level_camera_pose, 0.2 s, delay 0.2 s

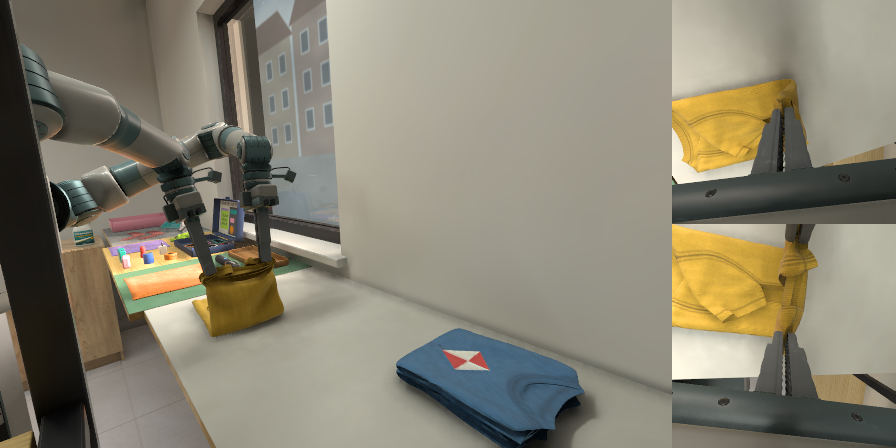R -294 209 739, 24 97 -6, 52 -18 -83, 5. L -184 207 812, 4 98 -19, 53 -19 -83, 4. Base. Camera 353, -1 17 99, 100 6 0
R426552435524597494552482417005 L454552453504598481553481417004 B500500500

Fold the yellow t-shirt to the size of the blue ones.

R419556446527596489552476418000 L447556464507597476552476418000
